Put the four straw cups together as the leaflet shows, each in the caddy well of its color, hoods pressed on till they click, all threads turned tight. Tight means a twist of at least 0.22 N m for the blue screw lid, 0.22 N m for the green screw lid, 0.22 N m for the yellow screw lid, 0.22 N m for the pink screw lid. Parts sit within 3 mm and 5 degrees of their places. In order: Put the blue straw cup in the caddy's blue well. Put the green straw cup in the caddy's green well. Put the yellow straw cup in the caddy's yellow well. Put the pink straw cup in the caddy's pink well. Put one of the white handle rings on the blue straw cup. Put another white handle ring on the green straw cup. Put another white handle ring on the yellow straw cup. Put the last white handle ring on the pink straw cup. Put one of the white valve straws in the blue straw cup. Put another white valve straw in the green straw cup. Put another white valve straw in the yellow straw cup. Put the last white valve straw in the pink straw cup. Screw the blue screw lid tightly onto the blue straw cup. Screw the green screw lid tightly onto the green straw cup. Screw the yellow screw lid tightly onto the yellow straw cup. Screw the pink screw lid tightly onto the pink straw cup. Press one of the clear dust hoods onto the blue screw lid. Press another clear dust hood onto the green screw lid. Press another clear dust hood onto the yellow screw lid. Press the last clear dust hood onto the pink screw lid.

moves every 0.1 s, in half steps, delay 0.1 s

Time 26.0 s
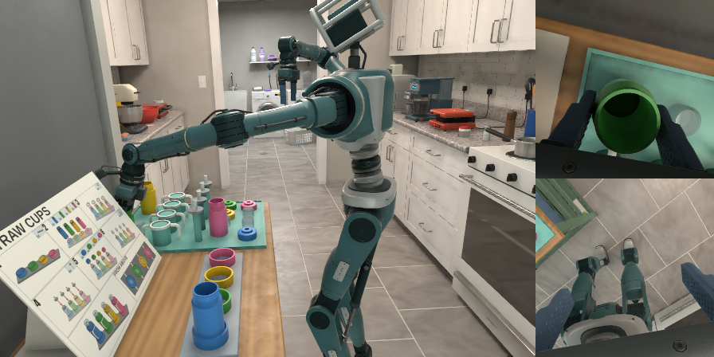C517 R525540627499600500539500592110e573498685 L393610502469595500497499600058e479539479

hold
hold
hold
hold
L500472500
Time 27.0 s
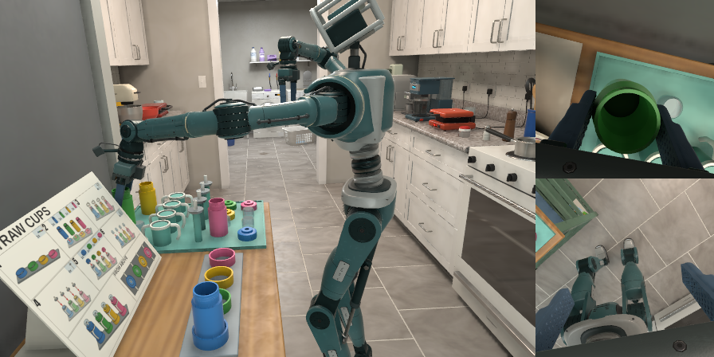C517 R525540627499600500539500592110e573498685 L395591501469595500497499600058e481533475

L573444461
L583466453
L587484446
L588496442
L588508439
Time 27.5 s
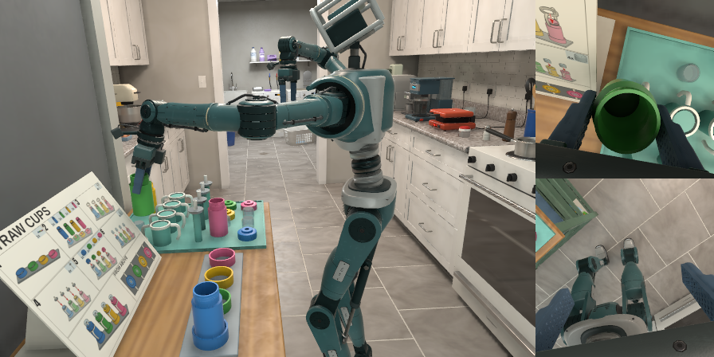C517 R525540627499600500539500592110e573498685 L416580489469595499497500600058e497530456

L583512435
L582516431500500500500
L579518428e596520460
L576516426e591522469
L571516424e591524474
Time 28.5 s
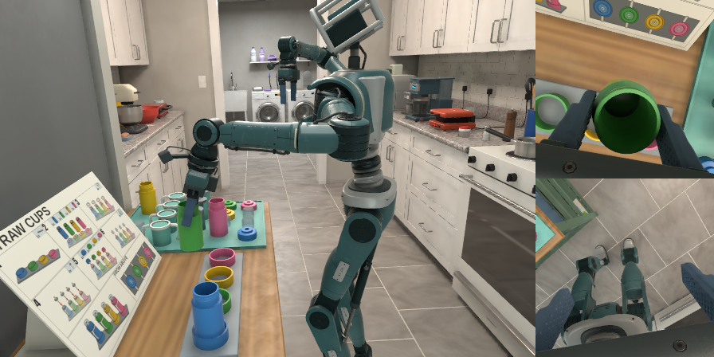C517 R525540627499600500539500592110e573498685 L455588450468595500497499600058e545538436

L552522410e555514504
L548528411e547508505
L544534413e531510504
L532538432499500499500
L520540454
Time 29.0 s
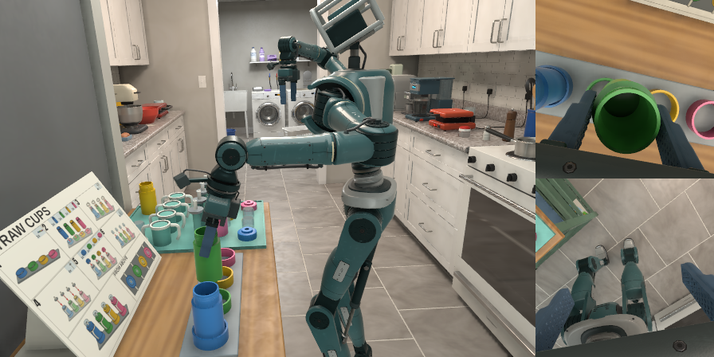C517 R525540627499600500539500592110e573498685 L467594428468595500497499600058e559542437

L509526478
L503508494500500500500
hold
hold
hold
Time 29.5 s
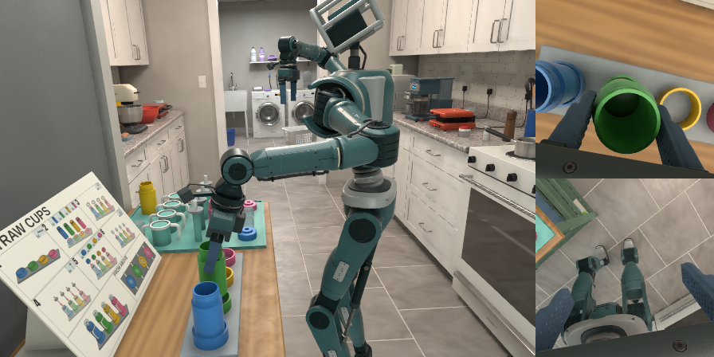C517 R525539627499600500539500592110e573498685 L469600422469595500497499600058e560543438

L500508500
L499516501
L499524501
L500528500
L500530500e499512501
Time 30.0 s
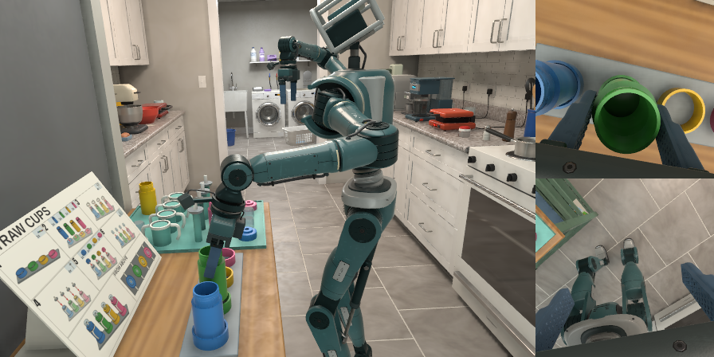C517 R525539627499600500539500592110e573498685 L469604422469595500497499600058e560543438

L500530500
L500524500
L500514500
L500506500
L500502500
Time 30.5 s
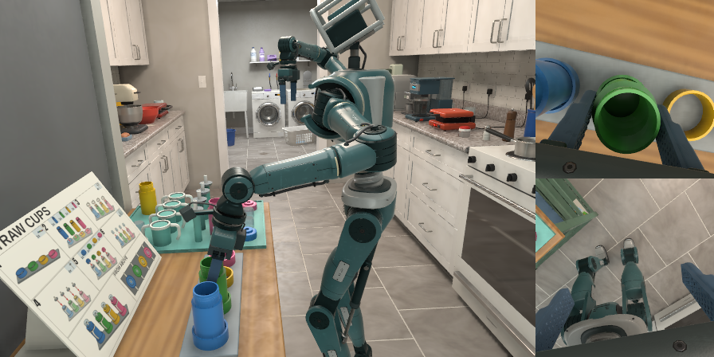C517 R525539627499600500539500592110e573498685 L469610422469595500497499600058e559545438

hold
hold
L500500500500500500515
hold
hold
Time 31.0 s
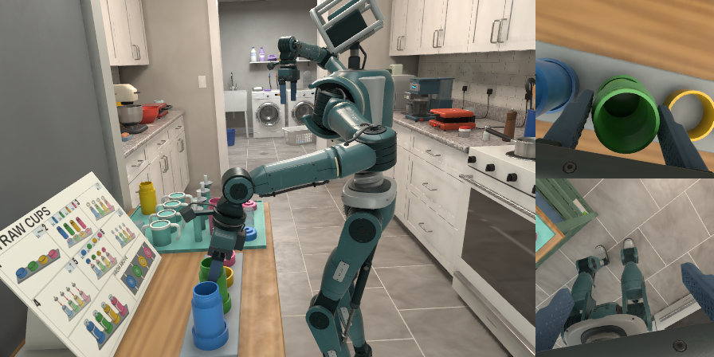C517 R525539627499600500539500592110e573498685 L469610422468595500497499600067e559545438

hold
hold
hold
L500470500
L499438501
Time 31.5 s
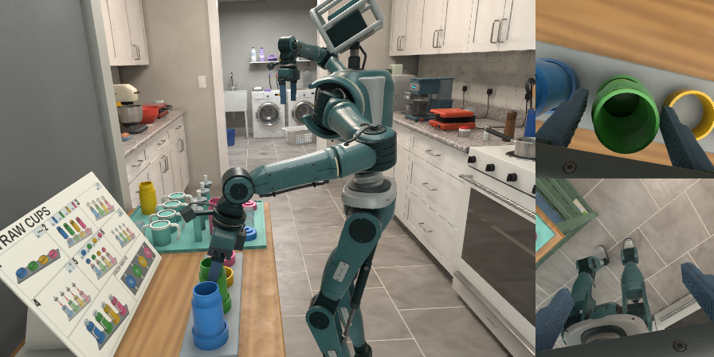C517 R525540627499600500539500592110e573498685 L469609422469595500497499600073e559545438

L492416515e501488499
L482414532501500501500e491490498
L466432558500500503500e484490497
L454460580500500503500e467488495
L446484592500500503500e459492495
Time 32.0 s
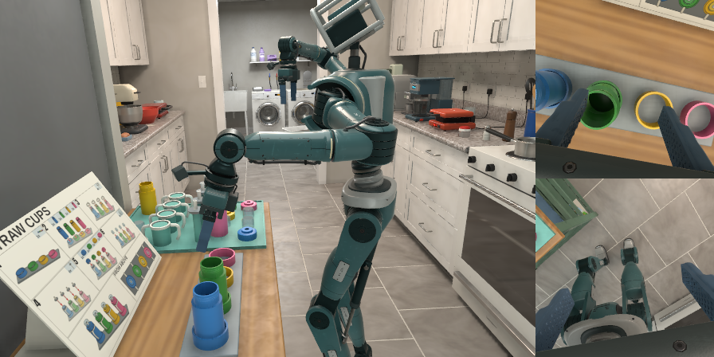C517 R525540627499600500539500592110e573498685 L464590431467594500497499600073e558541437

L445496596500500506500e452496497
L445500596
L445502596502500504500
L445504596502500504500
L447504597499500504500
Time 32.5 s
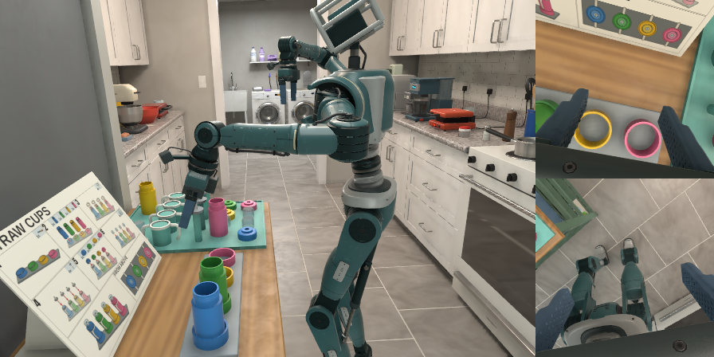C517 R525540627499600500539500592110e573498685 L452589454464593500497499600073e544539436

L447502597499502504500
L447502595500500506500
L447502595500500506500
L447500597
L448500596502500504500
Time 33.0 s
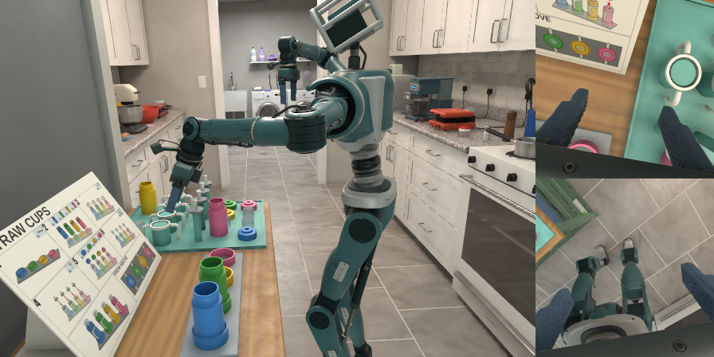C517 R525539627499600500539500592110e573498685 L438589480461592499497499600073e523534440

L445500596500500506500
L447502595500502506500e418486552
L447502597e418484561
L448502596502500504500e422486565
L447502597500500506500e427488572
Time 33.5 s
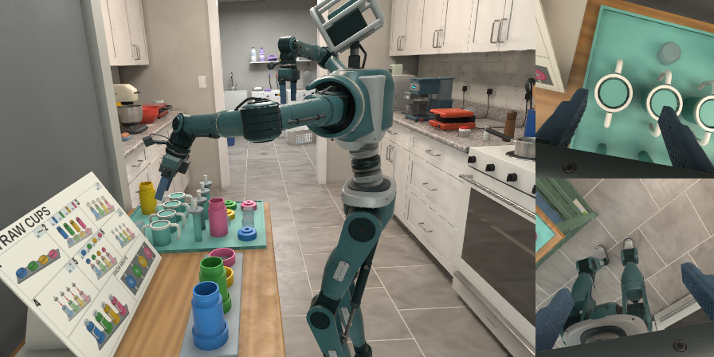C517 R525539627499600500539500592110e573497685 L423590506458591500497499600073e500531453

L448500596500500506500
L448498596500500506500
L448502596
L448504596499500504500
L448502596500500506500
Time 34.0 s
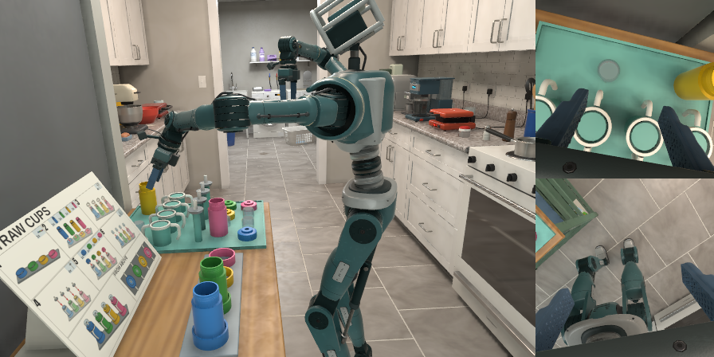C517 R525539627499600500539500592110e573498685 L408591534454589500497499600073e481529475

L448502596
L447504595502502504500
L449506592500502506500
L458512576
L469514558500500503500
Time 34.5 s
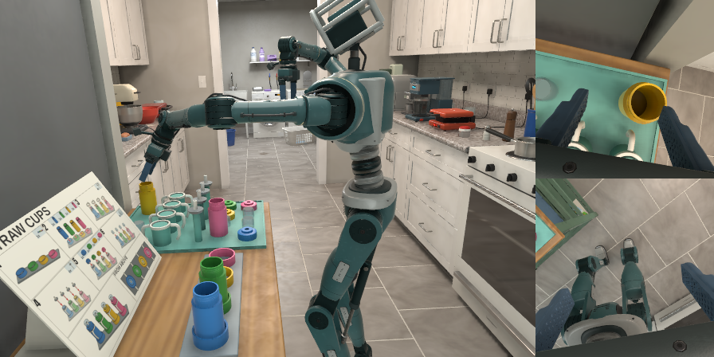C517 R525539627499600500539500592110e573498685 L395592557451587500497499600073e472531502

L483512531
hold
hold
hold
L500522497
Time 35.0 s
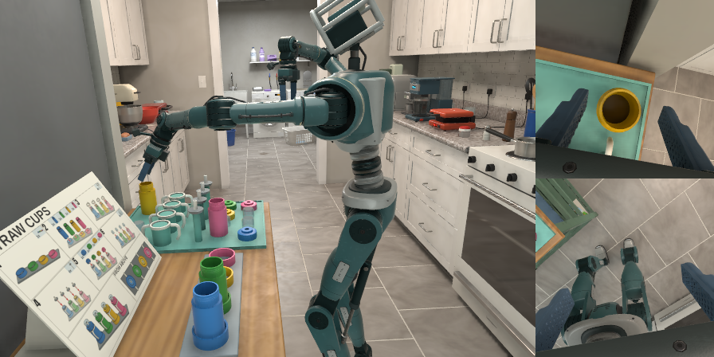C517 R525539627499600500539500592110e573498685 L391594565450587500497498600073e471534513

L500546497
L500564497
L499564499
L500552500
L500536500
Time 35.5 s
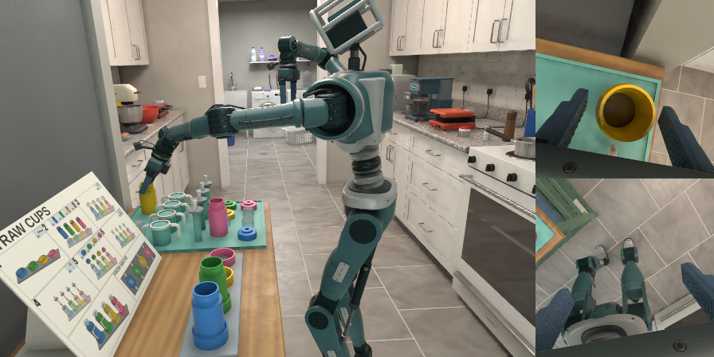C517 R525539627499600500539500592110e573499685 L391607565450587500497498600073e471540514

L500518500
L500506500
hold
hold
hold
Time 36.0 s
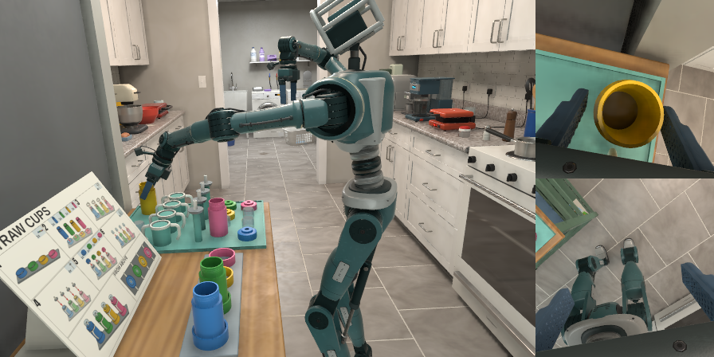C517 R525539627499600500539500592110e573499685 L391610565450587500497498600073e471542515

L500500500500500500469
hold
hold
hold
hold
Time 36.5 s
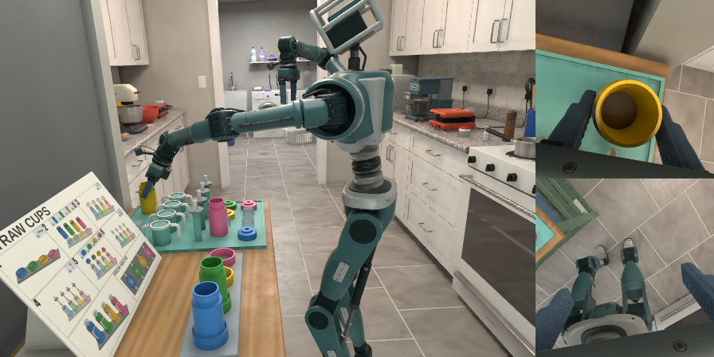C517 R525539627499600500539500592110e573499685 L391610565450587500497498600058e471542515

hold
hold
hold
L501468496
L502436489
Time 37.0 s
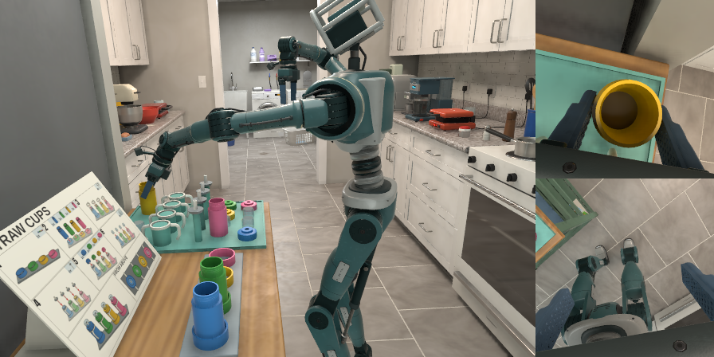C517 R525540627499600500539500592110e573499685 L391610565450587500497499600058e471542515

L507416466e499448448
L516420441e503450425
L520438418e513458409
L525458404
L530476395
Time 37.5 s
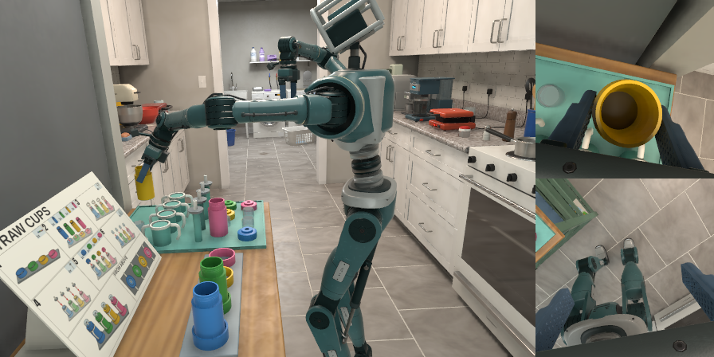C517 R525540627499600500539500592110e573498685 L395591551450587500497498600058e472531499

L534488391
L539498392
L542504395
L545506397
L549506398499498501500
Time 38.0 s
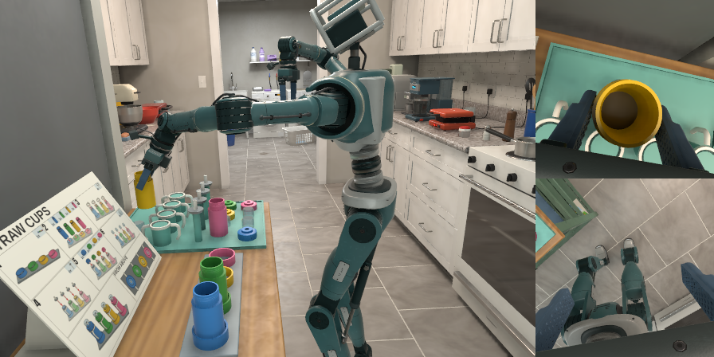C517 R525539627499600500539501592110e573498685 L405589522450587500497498600058e483529472

L552504401
L555506401
L556504405
L561506406
L565506410499500499500
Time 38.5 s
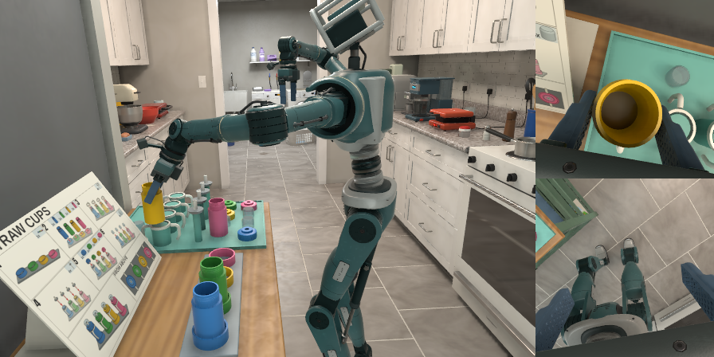C517 R525540627499600500539501592110e573498685 L418590499449586500497499600058e503532451

L568506410
L571506413
L574506416e605518468
L577506418
L578506420
